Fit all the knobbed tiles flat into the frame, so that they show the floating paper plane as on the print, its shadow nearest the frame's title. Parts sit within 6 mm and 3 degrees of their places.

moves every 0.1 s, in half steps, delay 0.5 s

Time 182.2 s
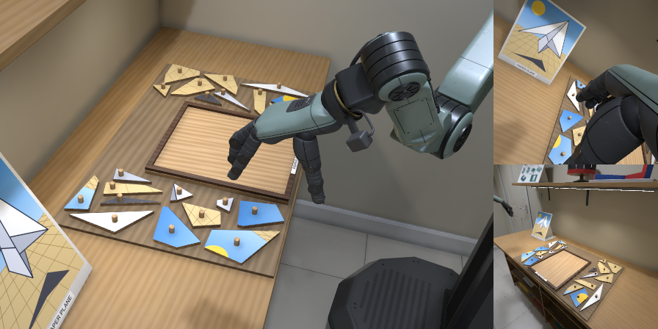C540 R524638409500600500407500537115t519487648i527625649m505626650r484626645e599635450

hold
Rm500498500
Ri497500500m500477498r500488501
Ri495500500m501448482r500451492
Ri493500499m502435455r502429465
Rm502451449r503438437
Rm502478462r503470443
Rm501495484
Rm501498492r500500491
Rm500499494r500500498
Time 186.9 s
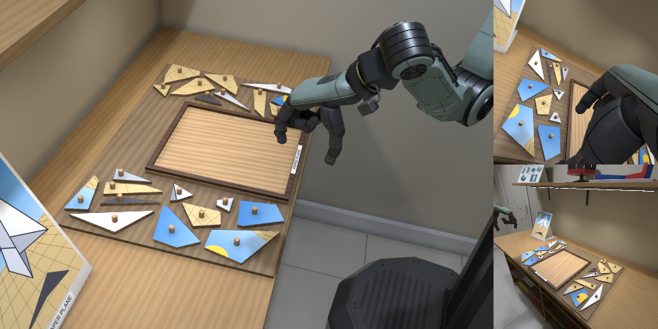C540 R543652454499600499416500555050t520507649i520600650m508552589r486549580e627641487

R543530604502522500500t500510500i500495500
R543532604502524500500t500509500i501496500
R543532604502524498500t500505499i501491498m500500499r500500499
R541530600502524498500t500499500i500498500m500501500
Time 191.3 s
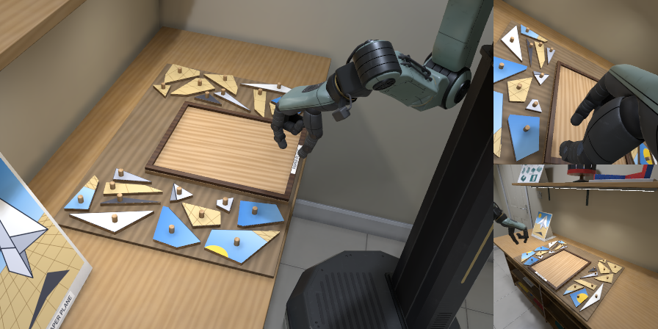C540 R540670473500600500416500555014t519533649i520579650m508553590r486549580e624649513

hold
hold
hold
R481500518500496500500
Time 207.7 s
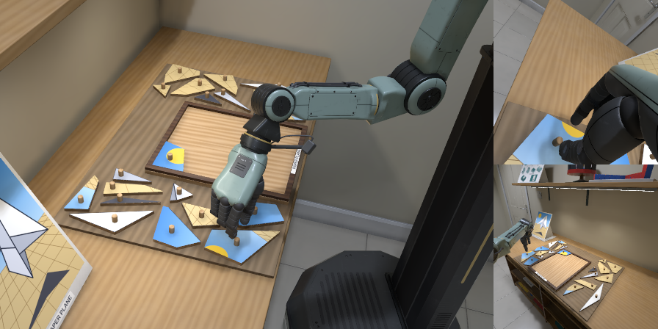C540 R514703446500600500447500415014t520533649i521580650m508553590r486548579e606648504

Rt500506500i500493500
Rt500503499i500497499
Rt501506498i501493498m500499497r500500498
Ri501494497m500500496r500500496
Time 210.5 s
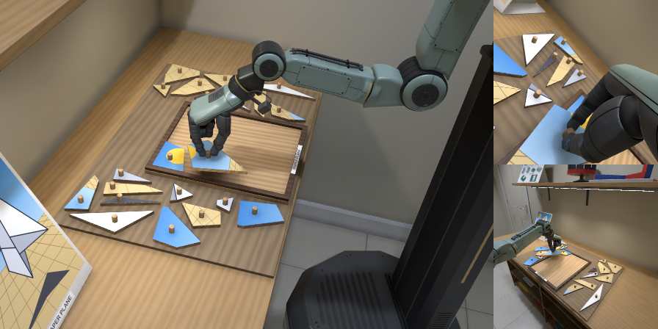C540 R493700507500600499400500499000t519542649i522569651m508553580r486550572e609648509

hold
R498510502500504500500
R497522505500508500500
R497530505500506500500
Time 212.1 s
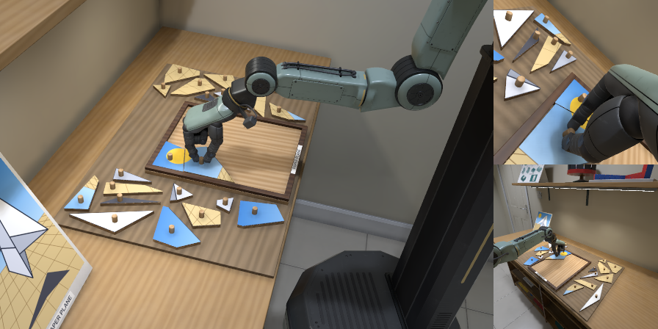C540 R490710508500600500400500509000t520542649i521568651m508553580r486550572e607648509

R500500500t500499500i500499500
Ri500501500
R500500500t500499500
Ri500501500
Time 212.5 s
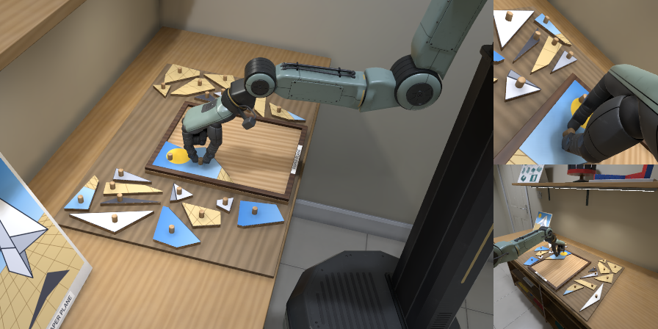C540 R490710508500600500400500509000t519541649i522569651m508553580r486550572e607648509

Rt501499500i500501500
Rt500495500i499506500m500500501
R500496500t501492499i499509499m500499504r500499504
R500482500t500492499i499510499m500500506r500499506
R499468496t500496499i499506499m500500506r500499506
R496464476m500500505r500500504
R491468453m500500503
R482480416500498500500m500500502r500500502
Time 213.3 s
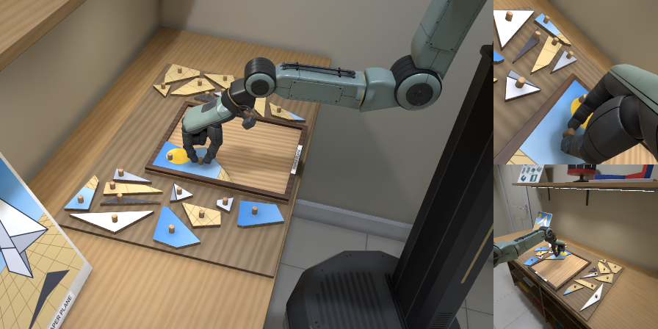C540 R490710508500600500400500509004t520539649i521571651m508553580r486550572e607648509

R475490387500496500500
R473496375500496500500
R474500373498496498500
R474502373498496498500
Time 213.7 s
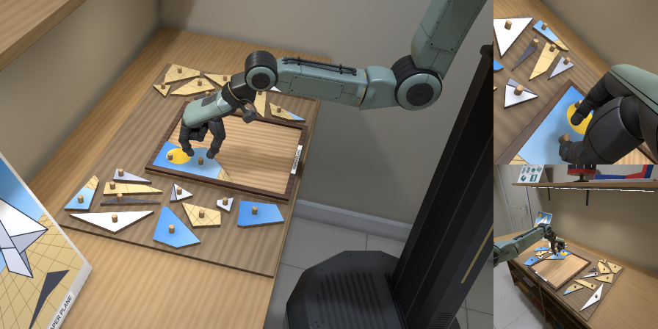C540 R490703505500600500400500509015t520532648i520580650m508552588r486549578e606648508

R476502378498496500500
R479504398498496500500
R484506426498496500500
R493502461
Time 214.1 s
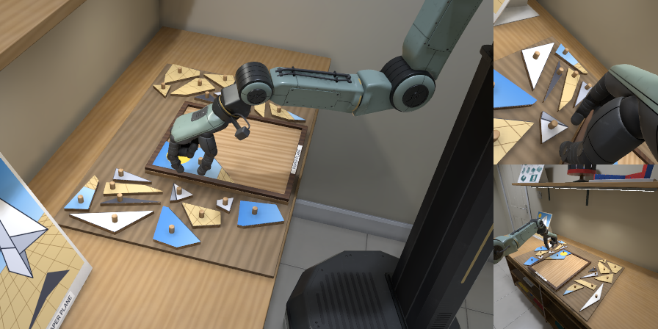C540 R484702480500600501400500507015t519532648i520580650m508552589r486549580e597646502

R498500490
hold
hold
hold
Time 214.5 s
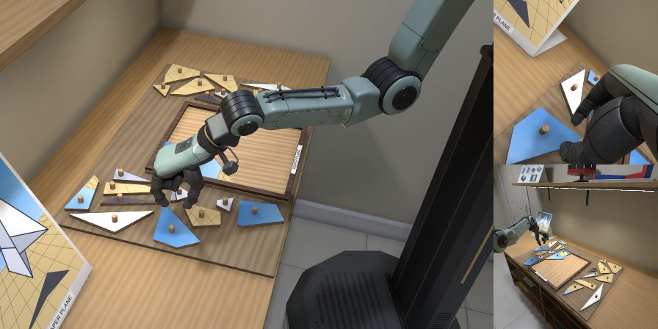C540 R479702455501600500400500504015t519532648i520580650m508552589r486549580e587642494

hold
R498524502t500502500i500497500
R499546504t500504500i500496500
R499548504
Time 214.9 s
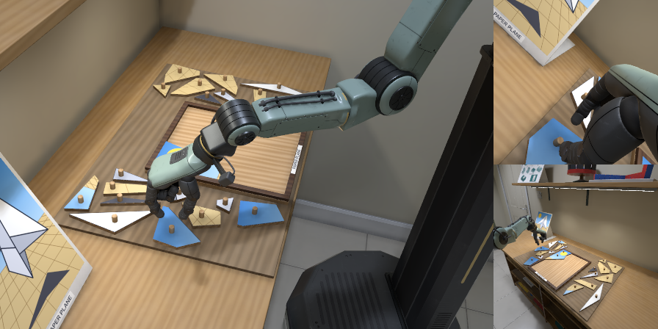C540 R478703452500600500400500503015t519532648i520580650m508552589r486549580e586642493

R500536502t500503500i501496500
R500520500t500503500i501496500
R500508500i501496500
Rt500503500i500496500
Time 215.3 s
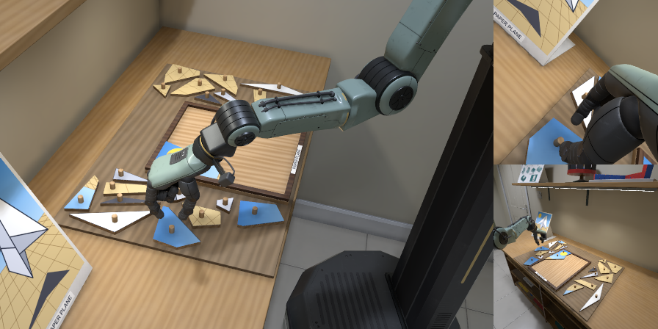C540 R478705452500600500400500503015t519532648i520580650m508552589r486549580e586642493

Rt500503500i500496500
Rt500503500i500496500
Rt500503500i501496500
Rt500503500i501496500
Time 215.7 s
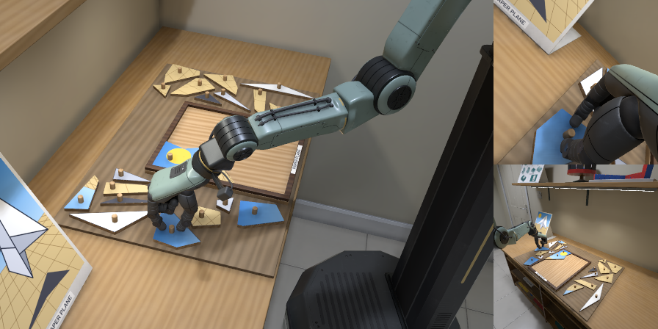C540 R478713453500600500400500503007t520537648i521574650m508552589r486549580e585641493

Rt500501500i500499500
Rt500504499i500495498m500500498r500500498
Rm500500496r500500496
R500496500t500506498i501494498
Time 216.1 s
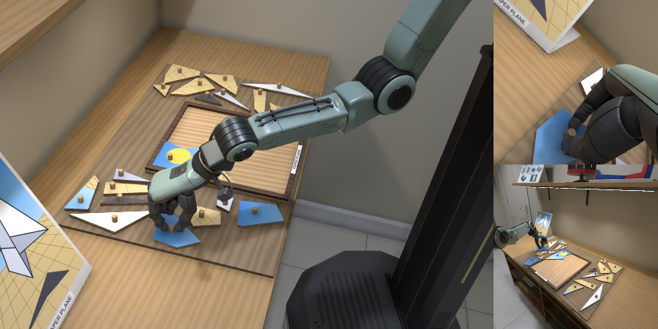C540 R478713453500600500400500503002t520540648i522570650m508552589r486549580e585641493

R500478500m500500496r500500496
R501460504m500500496r500500497
R502452522t501505499m500500496r500500497
R500452547502502500500m500500497r500501497
R498462580500504500500
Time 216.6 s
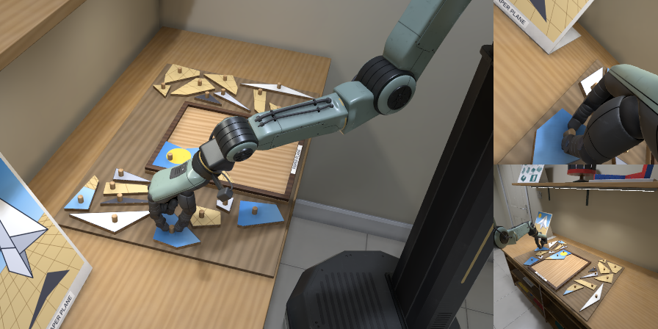C540 R478713453500600500400500503000t520541649i522568650m508552587r486549577e585641493

R500474608500506500500
R502488622500506500500
R500496624500506500500
R500500622502506500500
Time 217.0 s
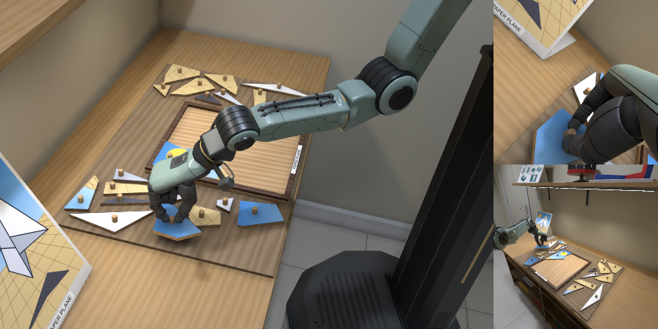C540 R478705456500600500400500503000t520541648i522568650m508552582r486549573e588643495

R500500620502506500500
R500502622502506500500
R500500622502506500500
R500498620500506500500
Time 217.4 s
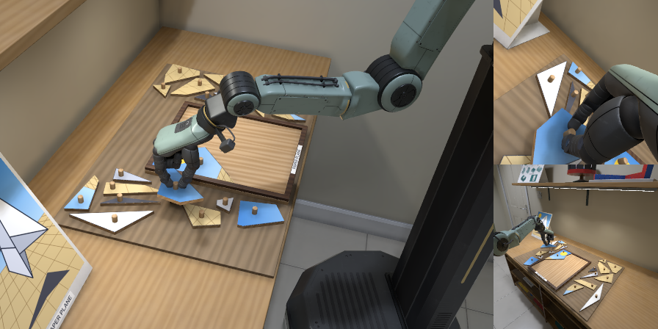C540 R478700480500600499400500507000t520541648i522568650m508553581r486550572e593645504

R501498616500506500500
R502500597502504500500
R501500571
R499500537502502500500
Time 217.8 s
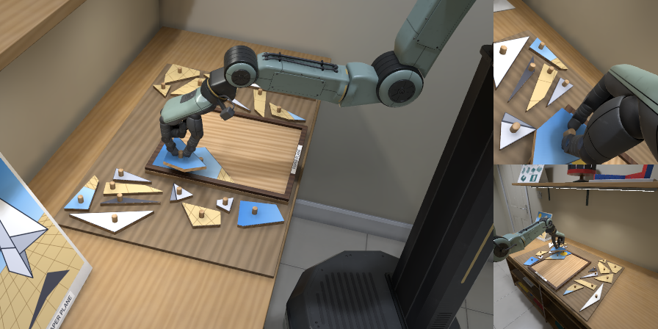C540 R479700508500600500401500512000t520541648i522568650m508553581r486550572e595646510

R500500510
R500500500
hold
hold
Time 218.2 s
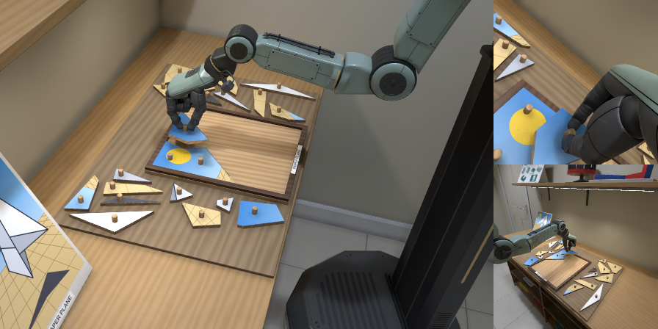C540 R479700531500600499401500515000t520541648i522568650m508553581r486550572e594645515

R498510500500502500500
R496524503
R498532502500502500500
R500532500
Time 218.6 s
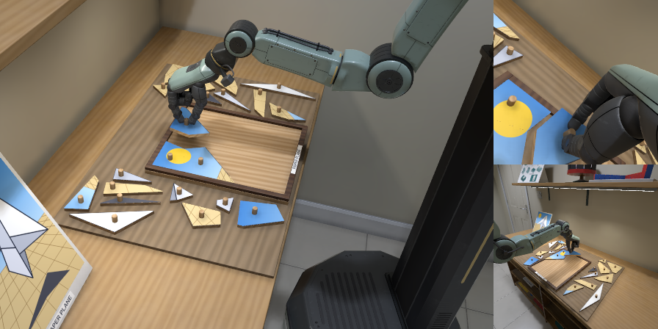C540 R479700534500600500401500516000t520541648i522568650m508553581r486550572e593645515

R502530500
R500524498
R495516495
R490508492
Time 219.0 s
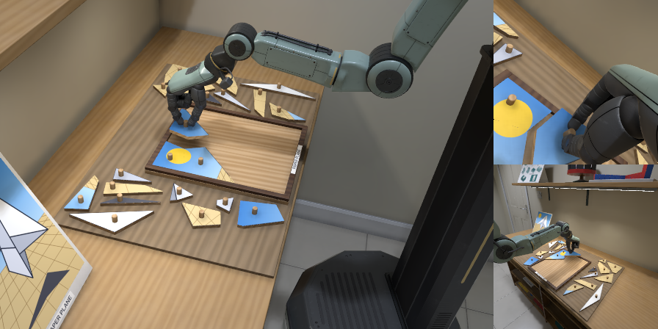C540 R478703534500600500401500517000t520541648i522568650m508553581r486550572e593645515

R490502492
R493500493
R497502496
hold
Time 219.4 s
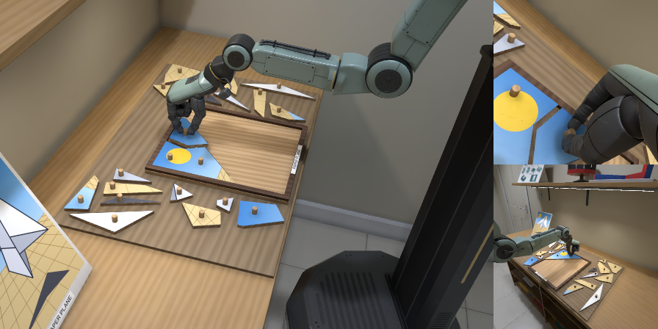C540 R478709534500600500401500517000t520541648i522568650m508553581r486550572e592645515

R500502500
hold
hold
Rt501504499i500497499m500500499
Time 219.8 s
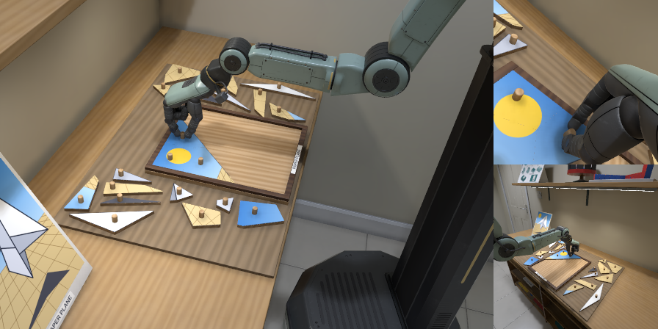C540 R477710533500600500401500517000t519541648i522568650m508553581r486550572e591644515

R498500498t500501500i500499500
Rt500499500i500501500m500500501
Rm500500501
R500500500t500499500i500501500
Ri500502500
Rt501497500i500503500
R500496500t501493500i499508500m500500502r500499502
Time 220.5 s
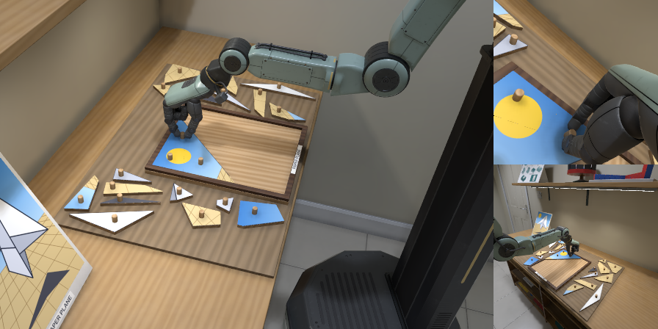C540 R476710533500600500401500517002t519539649i522569650m508553581r486550572e591644515

R500482500i499509500m500500503r500499505
R501468504500502500500t500496500m500501504r500499506
R502464522500512500500i499504500m500501504r500500505
R505468548500524500500m500500503r500500503
R509480584500542500500m500500503r500500502
R511490614500558500500
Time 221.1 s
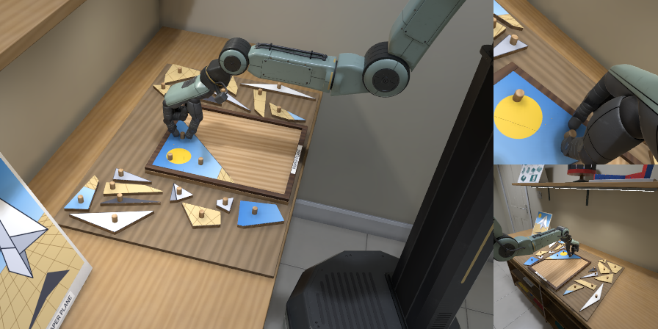C540 R476709533500600500401500517009t519535649i521574650m508553582r486549573e591645515

R511496626500566500500m500500502r500500501
R511498628502566498500
R511500628502566498500
R511500628502568500500
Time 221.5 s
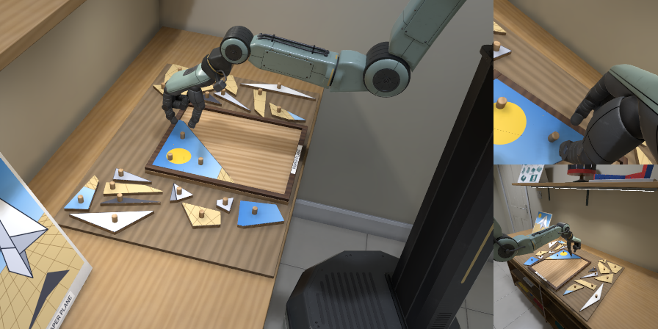C540 R477702540500600500405500531015t519532649i521579650m508553587r486549578e591644516

R512502630504568499500
R511502626504564499500
R509504604502554500500
R508506576502540498500
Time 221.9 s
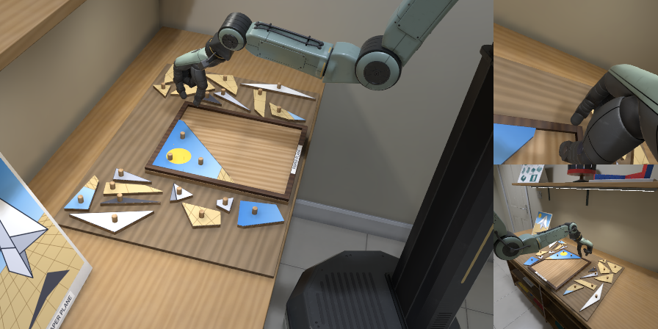C540 R480701568500600499431501572015t519532649i520580650m508553589r486548580e584641522

R503502540502522498500
hold
R502500498502500500500
hold
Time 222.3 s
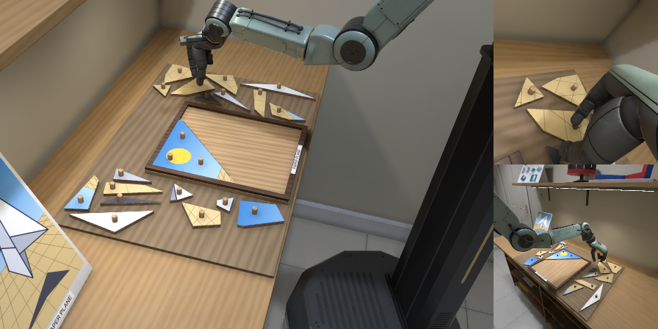C540 R482702593499600499469501595015t519532649i520580650m508553589r486548580e574636530

R500504500t500502500i500499500
R500526500t500506500i500496500
R500546500
R500546500t500505500i500495500
